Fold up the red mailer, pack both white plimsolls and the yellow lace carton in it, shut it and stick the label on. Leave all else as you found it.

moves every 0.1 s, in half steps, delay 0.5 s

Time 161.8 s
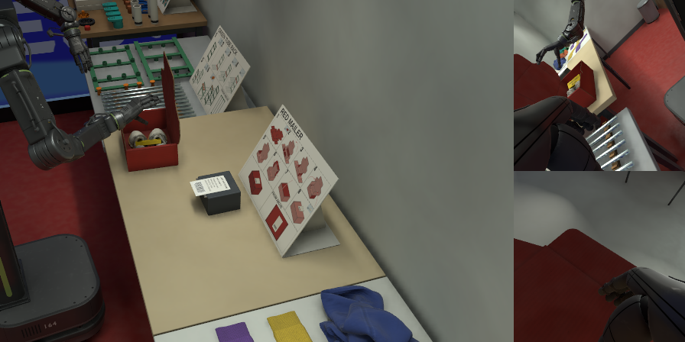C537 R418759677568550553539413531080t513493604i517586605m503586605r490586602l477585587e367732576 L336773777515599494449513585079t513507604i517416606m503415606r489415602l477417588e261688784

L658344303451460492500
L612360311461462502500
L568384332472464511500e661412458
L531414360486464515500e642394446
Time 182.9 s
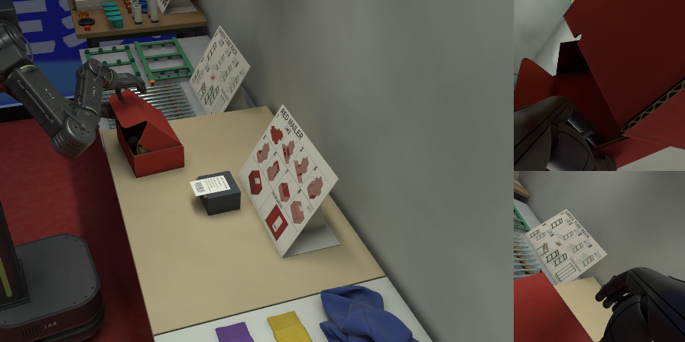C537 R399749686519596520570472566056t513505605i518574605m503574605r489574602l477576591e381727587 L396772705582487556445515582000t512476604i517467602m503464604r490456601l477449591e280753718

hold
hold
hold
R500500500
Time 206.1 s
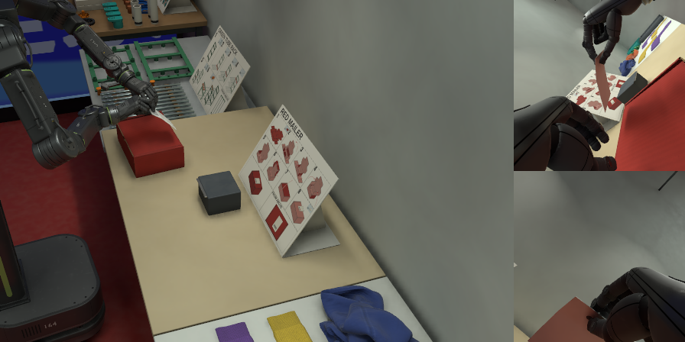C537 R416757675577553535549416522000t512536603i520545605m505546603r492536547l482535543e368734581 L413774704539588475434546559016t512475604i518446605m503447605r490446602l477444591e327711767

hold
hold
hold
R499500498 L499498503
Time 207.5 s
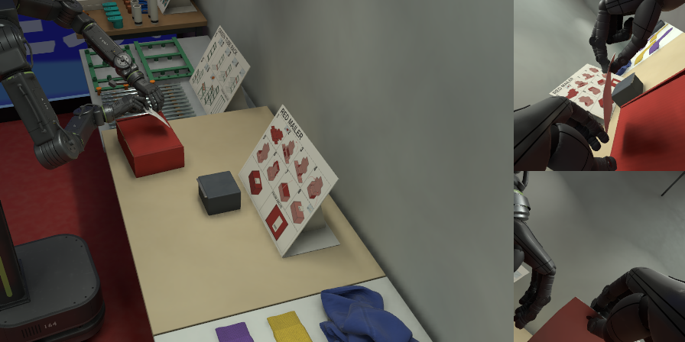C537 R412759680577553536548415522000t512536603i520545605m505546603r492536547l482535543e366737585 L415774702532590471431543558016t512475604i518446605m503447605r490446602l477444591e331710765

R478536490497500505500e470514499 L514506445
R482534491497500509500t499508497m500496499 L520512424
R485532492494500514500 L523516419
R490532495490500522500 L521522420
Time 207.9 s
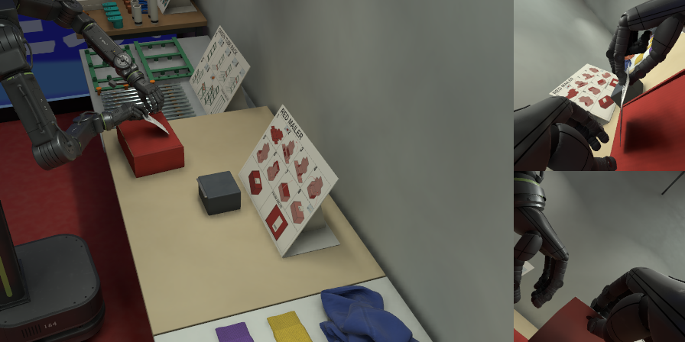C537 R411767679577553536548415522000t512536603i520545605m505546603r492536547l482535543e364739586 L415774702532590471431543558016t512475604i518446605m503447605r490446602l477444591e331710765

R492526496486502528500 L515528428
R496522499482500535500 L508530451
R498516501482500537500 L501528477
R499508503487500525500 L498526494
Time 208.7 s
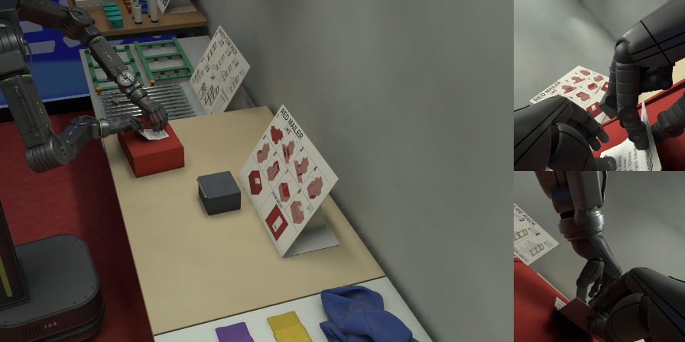C537 R406780676560575528568434531000t512536603i519544605m505546604r492536547l482535543e360740584 L421781681532590471431543558016t512475604i518446605m503447605r490446602l477444591e342715749

Lt500513503
Lt500514504
Rt501507497i499496498 Lt500516504
R497498499t500502499i500498499m500499499 Lt500518504
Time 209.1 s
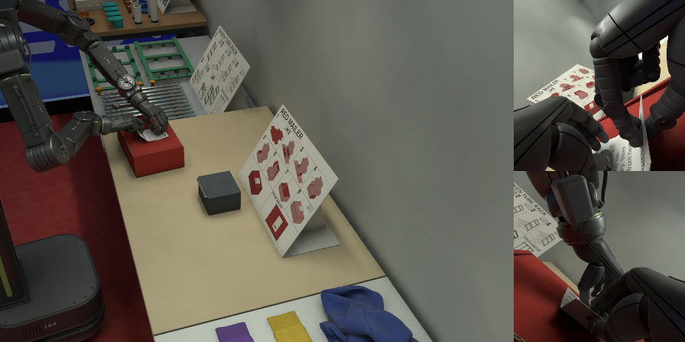C537 R406781677556579526572439533000t511536603i519544605m505545604r492536547l482535543e360740584 L421784681532590471431544558007t513466602i518446605m503447605r490446602l477444591e340719747

R495498497t500499500i500501500m500501500 Lt500519504
R491496497t500499500m500502500 Lt500521504
R490496495t500498500i500502500m500502500 Lt500522504
R488496495t500498500i500503500m500503500 Lt500523504
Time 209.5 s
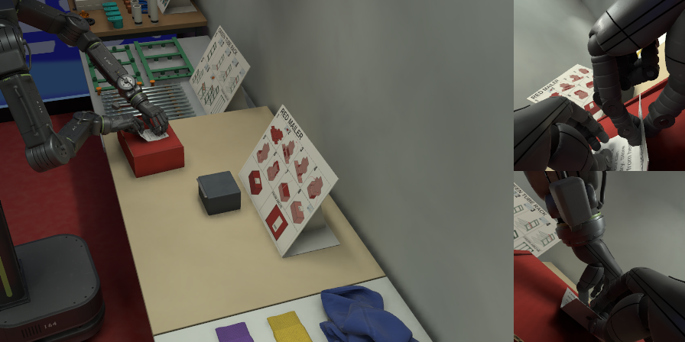C537 R406781677556579526572439533000t511536603i519544605m505545604r492536547l482535543e360740584 L421784681532590471431544558008t513467602i518446605m503447605r490446602l477444591e340719747

R486498494t500493500i500507500m500506500r500499501l500500501 Lt500524504
R483496493t501489501i500509500m500507501r500500503l501498502 Lt499525504
R481496493t502487501i500506500m500505501r500498505l500499504 Lt498526504
R481496493t502489500r500499503l500499503 Lt495526503
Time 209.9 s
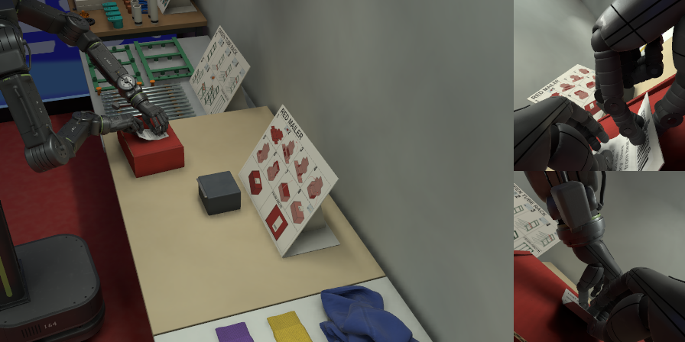C537 R405780676556579526572439533000t511534604i520546605m505547604r492536547l482535543e360740584 L421784681532590471431544558009t513468602i518446605m503447605r490446602l477444591e340719747

R505502503t501496500r500498503 L500500500500500500500t494526503
Rt500501500r500498503l500500503 Lt494527502
Rt500503500r500499503 Lt494527501
Lt493524500
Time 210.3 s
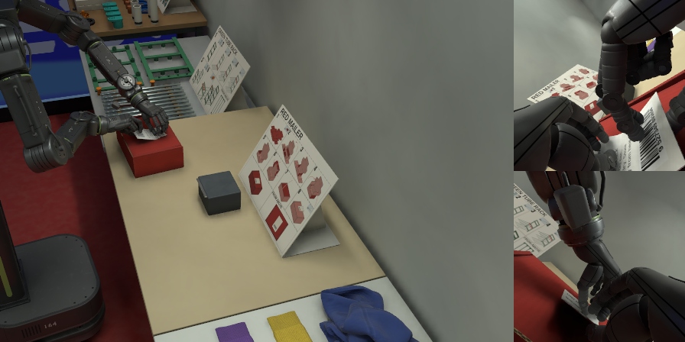C537 R403780675556579526572439533016t512526604i520554605m505554605r492535550l482533545e359740583 L421783681532590471431544558011t517470603i518446605m503447605r490446602l477444591e340718747

R498498501r500501502l501500502 L495508504t492523500
Lt491523500
Lt491522500
R499500503 Lt492521500
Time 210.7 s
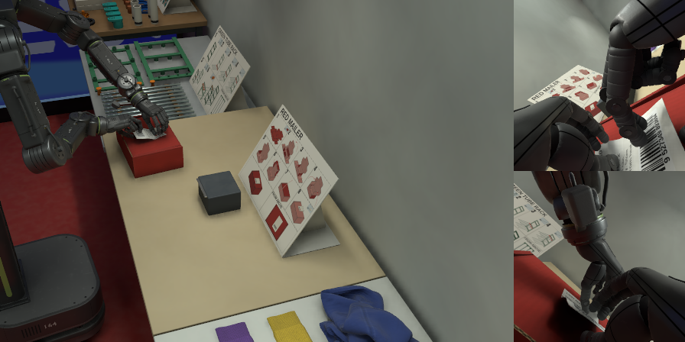C537 R404780675556579526572439533020t513522604i520555605m505554605r492533553l482533548e359740583 L421782680532590470431544558016t516475605i518446605m503447605r490446602l477444591e341718747

R497498503 Lt492520500
R494496502 Lt491520500
R490496501 Lt491519500
R487498498
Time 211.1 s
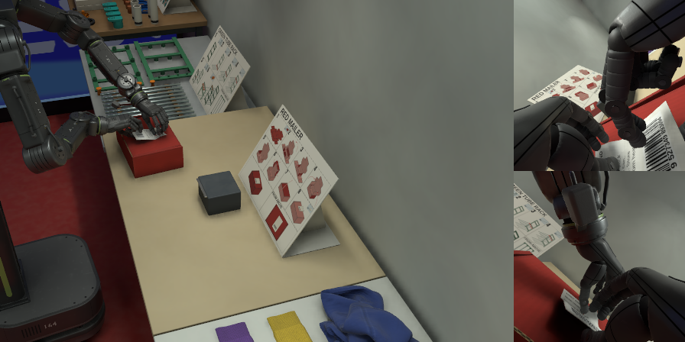C537 R403780675556579526572439533018t513523604i520555605m505554605r492534555l482533550e359740583 L421782680532590470431544558017t514476605i518446605m503447605r490446602l477444591e341717747

R486498496 Lt491518500
R488496495
R488494495 Lt490517501
R489494497
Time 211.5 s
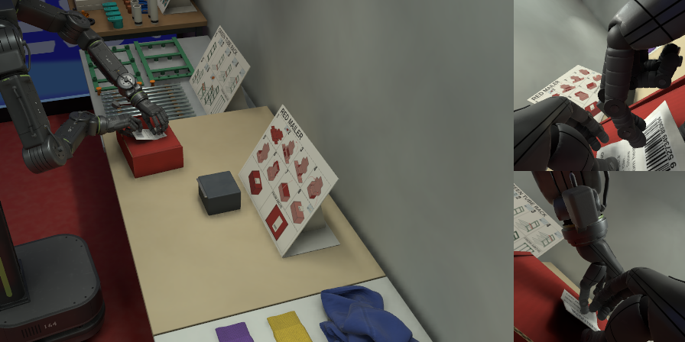C537 R403780675556579526572439533018t513523604i520555605m505554605r492534556l483533550e359740583 L421782680532590470431544558017t514476605i518446605m503447605r490446602l477444591e341717747

R489494497
R489494499 Lt491516500
R494494500 Lt491516500
hold
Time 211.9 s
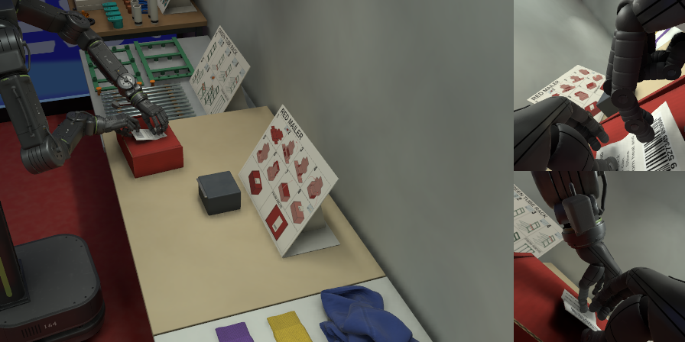C537 R401779674556579526572439533018t513523604i520555605m505554605r492534556l483533550e358740582 L421783680532590470431544558017t513476604i518446605m503447605r490446602l477444591e341717747

hold
Lt491515501
R498500501
R501500497 Lt490514501
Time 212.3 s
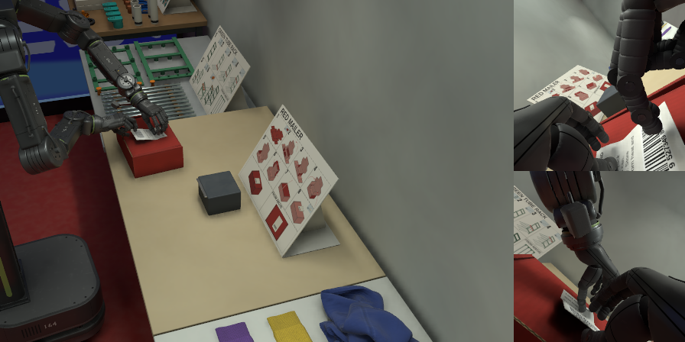C537 R399778674556579526572439533018t513523604i520555605m505554605r492534556l483533550e357740581 L421783680532590470431544558017t513476604i518446605m503447605r490446602l477444591e341717747

R516498470
R534496437499498498500
R555502409e528436430 Lt491514501
R563512400e529432434
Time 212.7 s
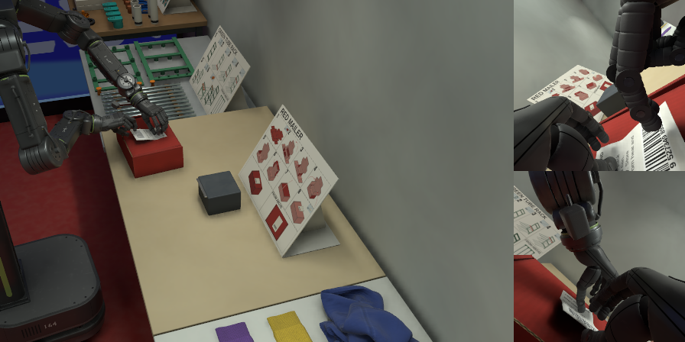C537 R399778674556579526572439533018t513523604i520555605m505554605r492534556l483533550e357740581 L421783680532590470431544558016t513476604i518446605m503447605r490446602l477444591e341717747

R549520428 L499502504
R524526463 L499498504t493513501
R506520492 Lt494512501
hold
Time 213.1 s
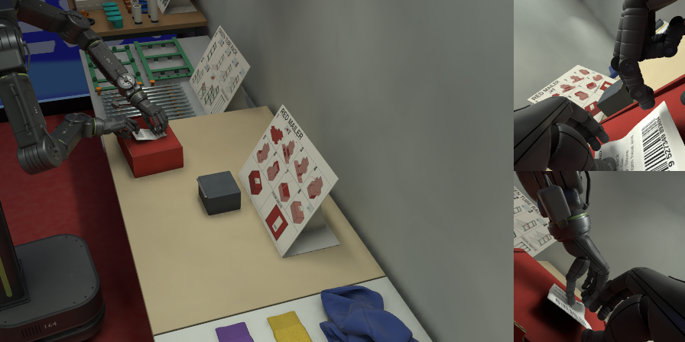C537 R404778664556579526571438534018t513523604i520555605m505554605r492534556l483533550e360733573 L421783680532590470431544558016t512475604i518446605m503447605r490446602l477444591e341717747

Lt496509501
R496500501 Lt497509501
Lt498508501
Lt500507500
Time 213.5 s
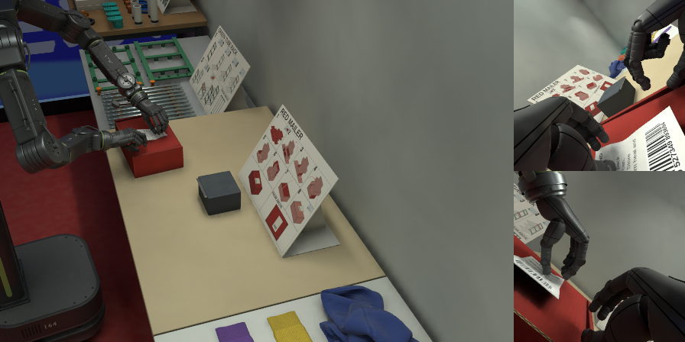C537 R411782655556579526571438534018t513523604i520555605m505554605r492534556l483533550e362728568 L421782680532590471431543558019t509478605i518446605m503447605r490446602l477444591e341716748

hold
Lt501506500
R499498503 Lt501505501
Lt502505501
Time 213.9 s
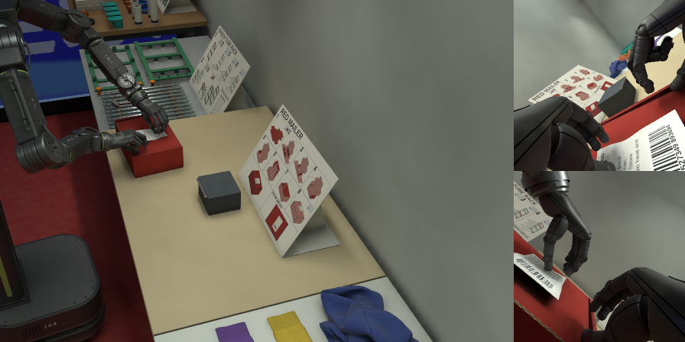C537 R410782655556579526571438534018t513523604i520555605m505554605r492534556l483533550e361728568 L421782680532590471431544558019t508478605i518446605m503447605r490446602l477444591e341716748

Lt502504501
Lt503504501
Lt503503501
Lt504503501
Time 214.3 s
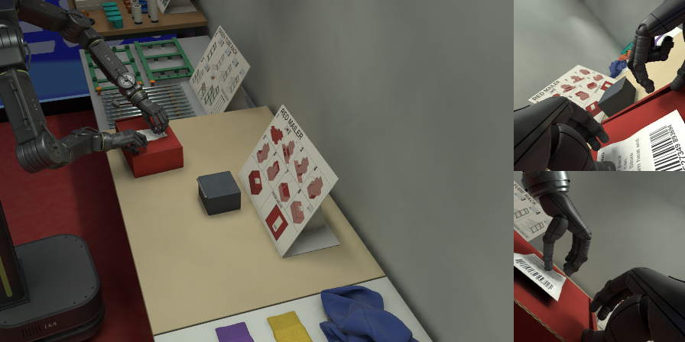C537 R410782655556579526571438534018t513523604i520555605m505554605r492534556l483533550e361728568 L421782681532590471431543558019t510478604i518446605m503447605r490446602l477444591e341716748

Lt504502501
hold
Lt503502500
Lt503502500
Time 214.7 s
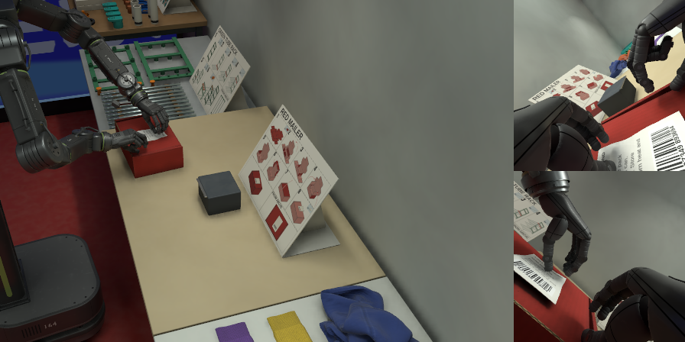C537 R411782655556579526571438534018t513523604i520555605m505554605r492534556l483533550e361728569 L421782681532590471431543558018t510477605i518446605m503447605r490446602l477444591e341716748

L506500498t503502500
L518500496501498497500t502501500
L529502497501496497500
L532502496501496497500t499500500
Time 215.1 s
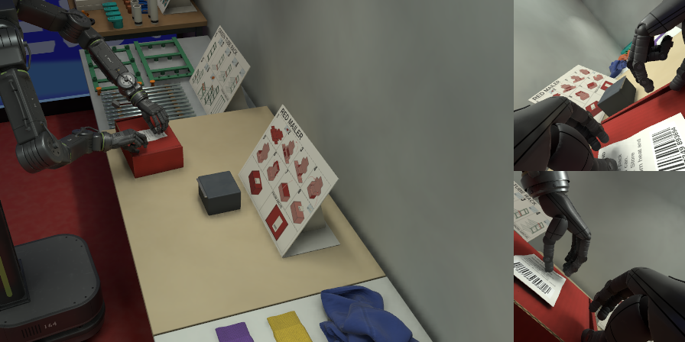C537 R410782655556579526571438534018t513523604i520555605m505554605r492534556l483533550e361728569 L421782681532590471431543558017t512477605i518446605m503447605r490446602l477444591e341716748

L510502491501496497500
R499500503 L478502482t497501501
L450502476t497501501
L439502473
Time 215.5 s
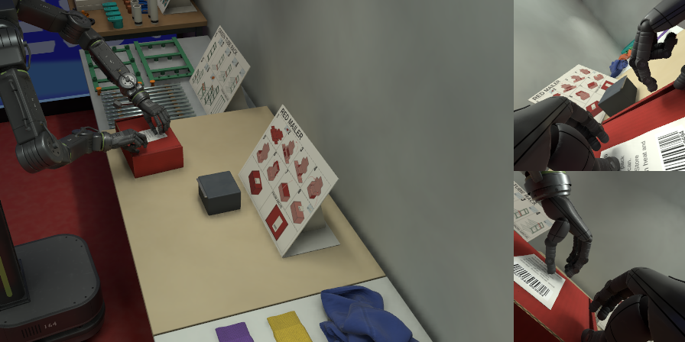C537 R410782655556579526571438534018t513523604i520555605m505554605r492534556l483533550e361728569 L424782680533590471431544558017t516476604i518446605m503447605r490446602l477444591e342717745

L435502472
L435502472
L435502472
L437502474t500504500
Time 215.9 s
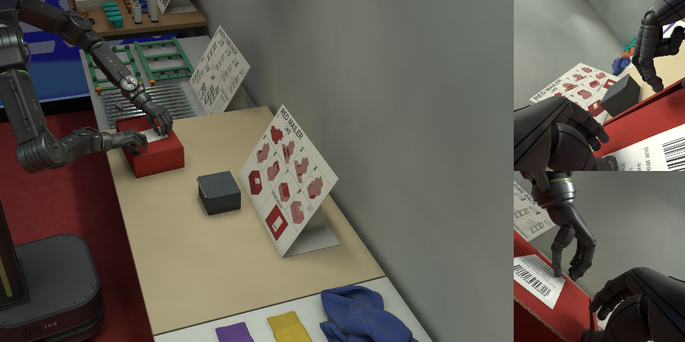C537 R411783655556579526571438534018t513523604i520555605m505554605r492534556l483533550e361728569 L424783678534590473430544557015t513474604i518446605m503447605r490446602l477444591e343717744

L446502490
L460502513t501504500
L472502532
L477502541
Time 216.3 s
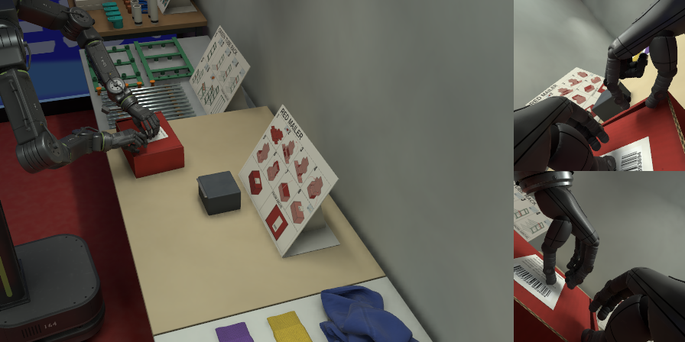C537 R410782655556579526571438534018t513523604i520555605m505554605r492534556l483533550e361729569 L413783673535590473430544557015t512474605i518446605m503447605r490446602l477444591e343714747

L498502540
L526502536t499504501
L548502531
L558502532
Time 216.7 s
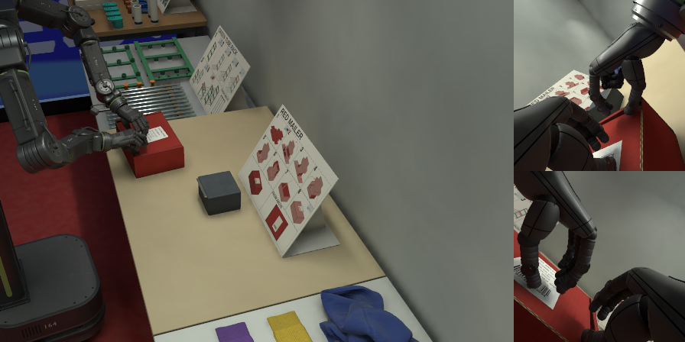C537 R411782655556579526571438534018t513523604i520555605m505554605r492534556l483533550e361729569 L404783673535590473430544557015t513475604i518446605m503447605r490446602l477444591e340714752

L562504531t496505501
L562504531
L560502531t495506502
L560502531t494507502
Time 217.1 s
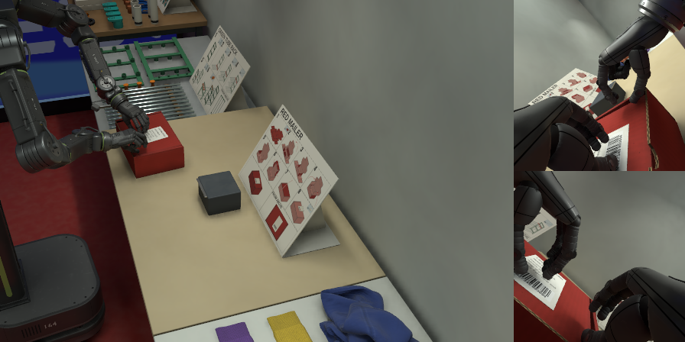C537 R410782655556579526571438534018t513523604i520555605m505554605r492534556l483533550e361729569 L407783679534590472430544557015t515474604i518446605m503447605r490446602l477444591e337715755

L546502525t493508502
Lt493509501
Lt493510501
Lt492511501
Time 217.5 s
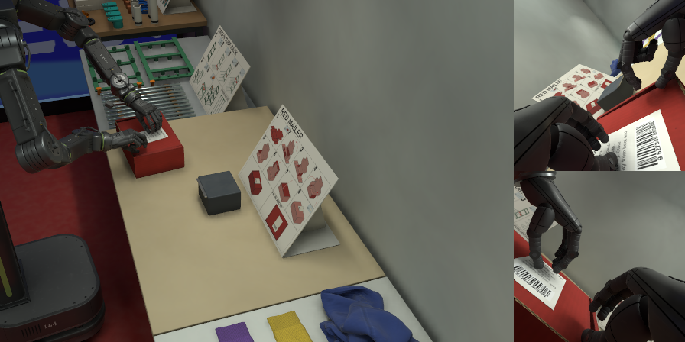C537 R410782655556579526571438534018t513523604i520555605m505554605r492534556l483533550e361729569 L418783684534590472430544557012t516472603i518446605m503447605r490446602l477444591e338717751

Lt492511502
R498498501t500498500i500502500m500503500 L501504504t492513502i500498500m500498500r500498500l500498500
R500472494t500492500i500508500m500509500 L496478508t492521501i500493500m500492500r500493500l500493500
R501436483t500487500i500513500m500514500 L490442516t492529500i500488500m500487500r500489500l500489500
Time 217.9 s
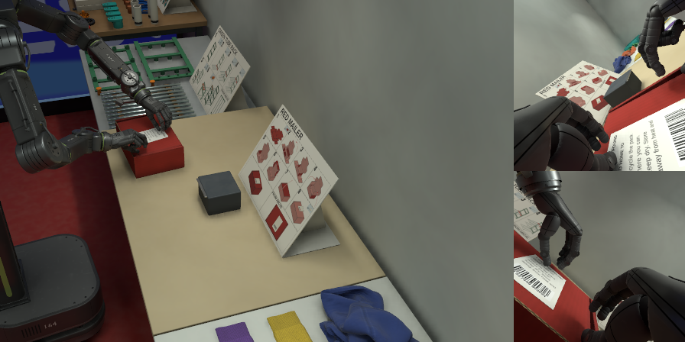C537 R410782655556579526571438534018t513523604i520555605m505554605r492534556l483533550e361729569 L424783687534590472430544557012t515471603i518446605m503447605r490446602l477444591e339719749

R503416463t500483500i500517500m500517500 L473418527t495534497i500484500m500483500r500485500l500484500
R501414443t500482500i500518500m500517500 L455414544t503517499i500482500m500482500r500483500l500485499
R501424424t500482500i500518500m500518500 L440424555t505509500i500482500m500482500r500482500l500486497
R504434413502500499500t500483499i500516499m500517500 L432434563t506506500i500483499m500482500r500482500l500488496
R504456432 L447454550i500488499m500487500r500489500l500491496
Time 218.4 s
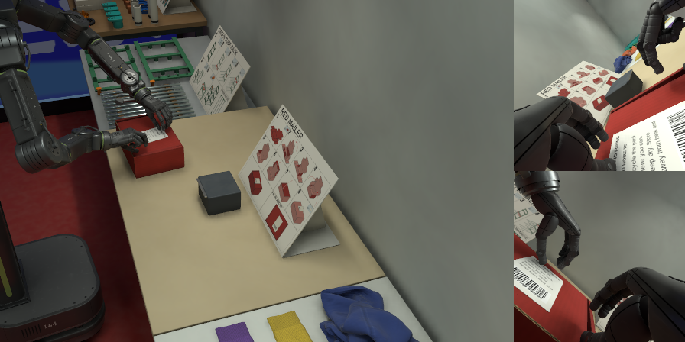C537 R411778654556579526571438534032t513517604i520562605m505562605r492534556l483533550e362726566 L424779688534590473430544557035t508488605i518440605m503440605r490440602l477438592e340715752

R503478463 L470474531r500493500l499493497
Lr500496500l499496498
hold
hold
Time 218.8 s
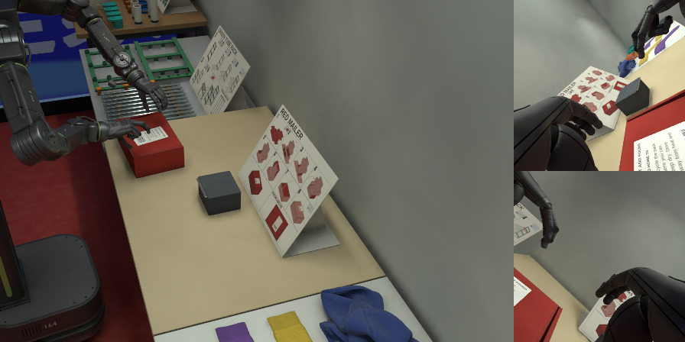C537 R411765644556579526571438534071t513498604i520582605m505582605r492534556l483533550e364714558 L416767695535590473430544557074t510507604i518420606m503420605r489421602l477421590e338702762

hold
hold
hold
R496498499
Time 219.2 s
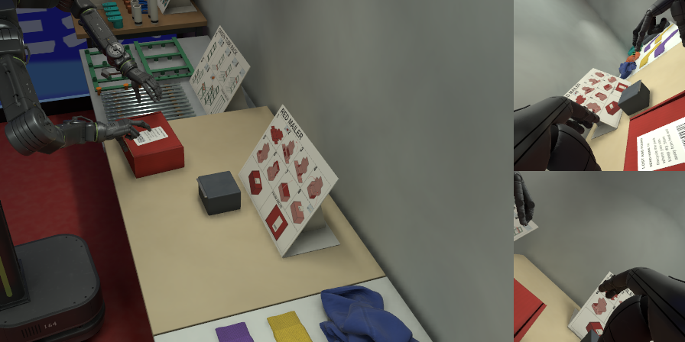C537 R412761637556579527571438533081t513489603i520589604m505590605r492534556l483533550e366702553 L411762701535590473430544557081t513511603i518412605m503410605r489410602l476412586e333696770

hold
L496498499
hold
hold
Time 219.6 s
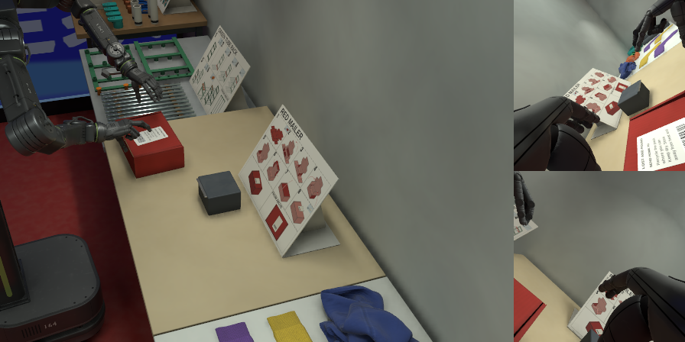C537 R412761637556579527571438533081t513489603i520589604m505590605r492534556l483533550e366702553 L411762700534590473430544557081t513511603i518413605m503410605r489409602l476412586e333696770

hold
hold
hold
hold
hold
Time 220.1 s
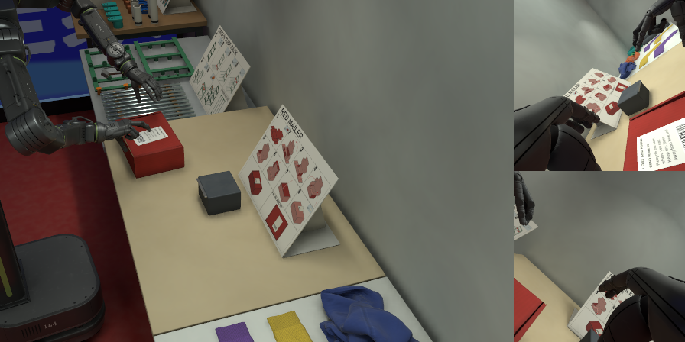C537 R412761637556579527571438533081t513489603i520589604m505590605r492534556l483533550e366702553 L411762700534590473430544557081t513511603i518413605m503410605r489409602l476412586e333696770

hold
hold
hold
hold
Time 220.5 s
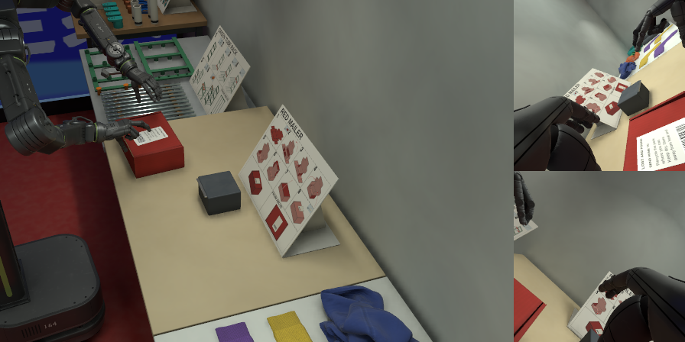C537 R412761637556579527571438533081t513489603i520589604m505590605r492534556l483533550e366702553 L411762700534590473430544557081t513511603i518413605m503410605r489409602l476412586e333696770

hold
hold
hold
hold
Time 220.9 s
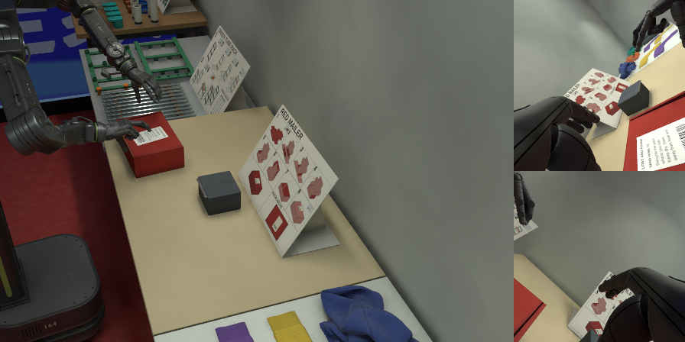C537 R412761637556579527571438533081t513489603i520589604m505590605r492534556l483533550e366702553 L411762700534590473430544557081t513511603i518413605m503410605r489409602l476412586e333696770

done
